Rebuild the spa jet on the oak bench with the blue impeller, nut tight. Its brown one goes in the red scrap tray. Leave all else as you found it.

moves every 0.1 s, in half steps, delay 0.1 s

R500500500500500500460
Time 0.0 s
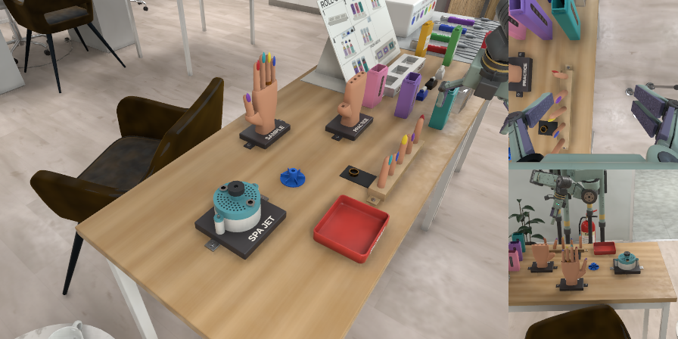C539 R612603419513594533581509441120e693563391

R489498491500504502460
R470496477497510506460
R448494459495518512460
R429494443490524515460e449476525
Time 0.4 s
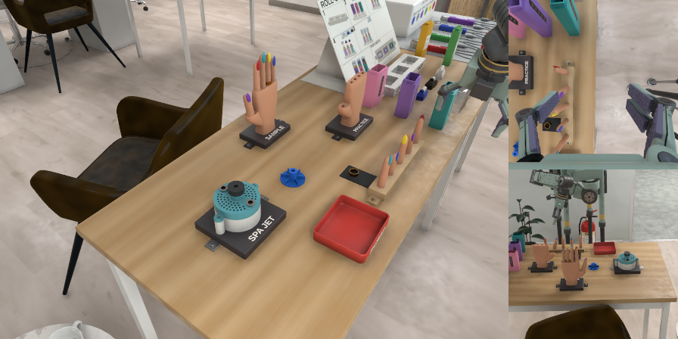C539 R608603416512594531577511437103e690562392

R418492435490526517462e439468524
R414490433490528517500e433482531
R414490433490528517500e430494535
R416492433490528519500e426500533
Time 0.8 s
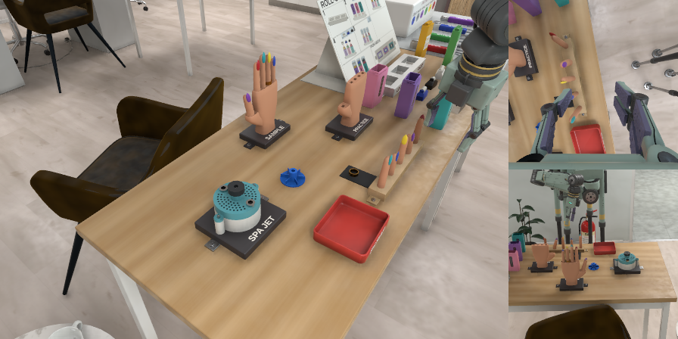C539 R591601401506597522561514422066e677557398

R414492433490528519500e427498529
R416492435490528519500e421510530
R413490431490528519500
R413492431490528519500
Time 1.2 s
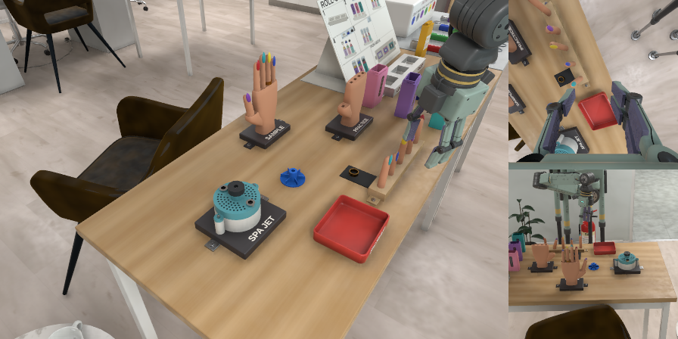C539 R572599387496599515541515410060e661557405

R416490433490528519500e418504514
R416490435490528519500e418506512
R412492433488530519500e417496502
R414490435490530517500e413506501
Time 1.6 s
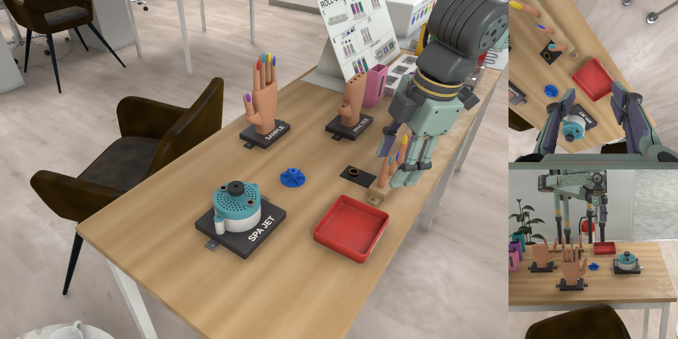C539 R554597372486599510519512403060e642556407

R414490433490528519500e412512499
R414492435490528519500e408518495
R418492437492528519500e417508488
R418490437492526519500e415512483
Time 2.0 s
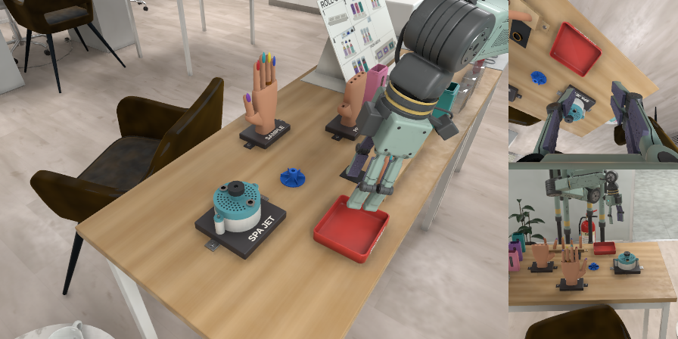C539 R535595357476597506496506400060e623558406

R433490449492522515500e427516485
R451496463495516512500
R472498479497510508500
R491498493
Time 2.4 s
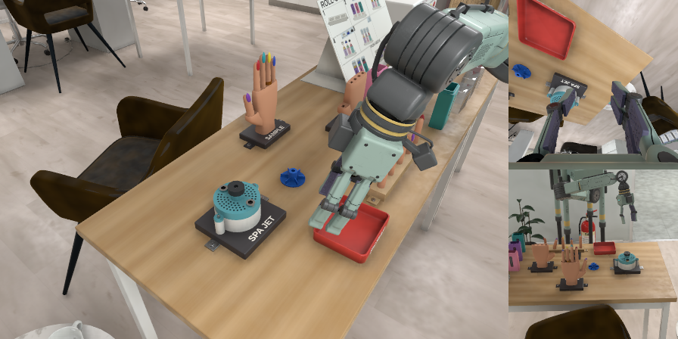C539 R522593346468594506481500402060e607559402

hold
hold
hold
B505501497
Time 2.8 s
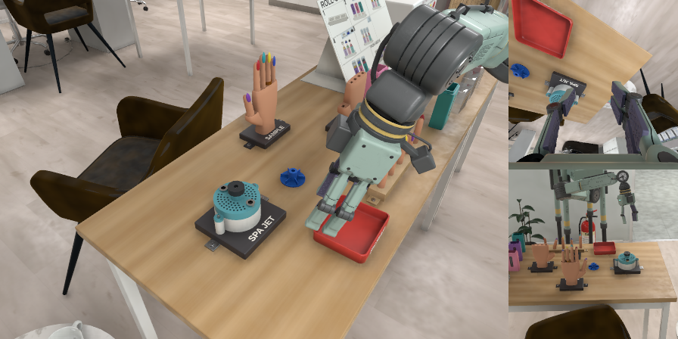C539 R522593346467594506480499402060e606559402

B517503489
B532506479
B544508471
B552509467
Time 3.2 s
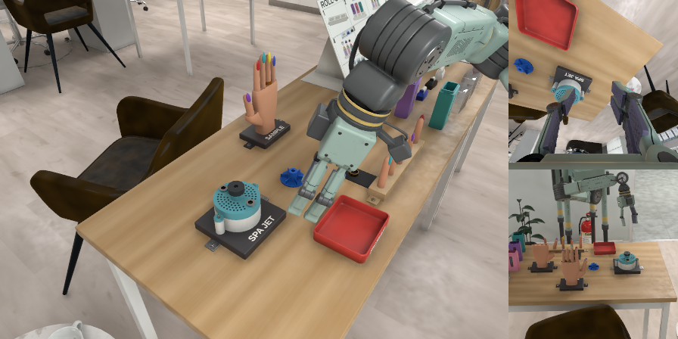C539 R514593355467594508476499403060e602559405

B553509466
B548508468
B538506474
B523504485
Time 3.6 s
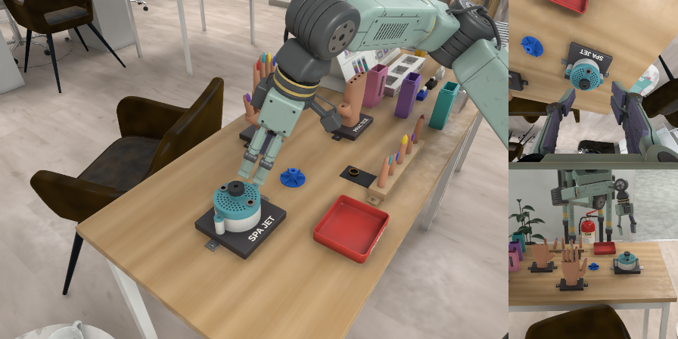C539 R497594376468594511466499406060e590559418

hold
hold
hold
hold
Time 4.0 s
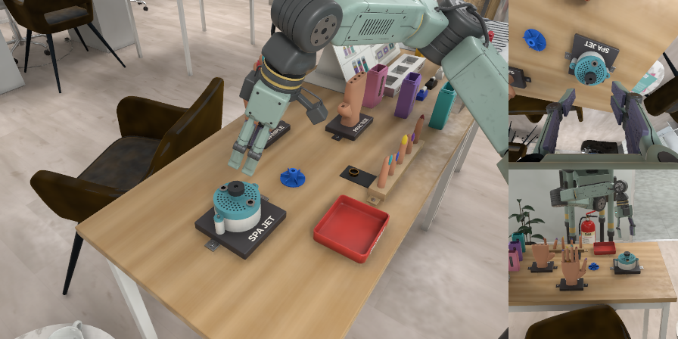C539 R495593380468594511465499406060e587559421

hold
hold
hold
R491518505495508491488
R483536510490518481500
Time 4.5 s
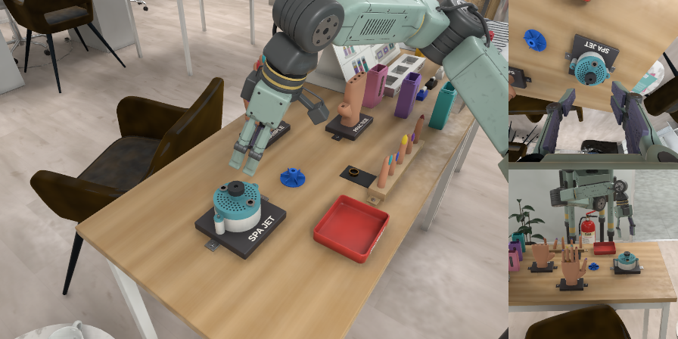C539 R495593380468594511465499406060e587559421

R477546514488522477500
R477548514486524477500
R477548514486526475500
R478548514486524477500e453514487
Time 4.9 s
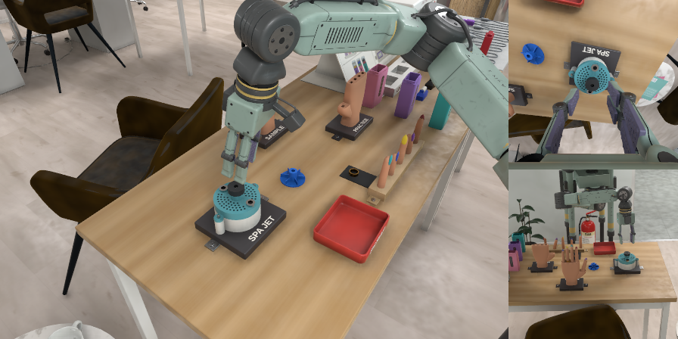C539 R491602382485599507451498413048e578562419

R483546510490518483500
R489540505495510489500
R496538504
R498532502
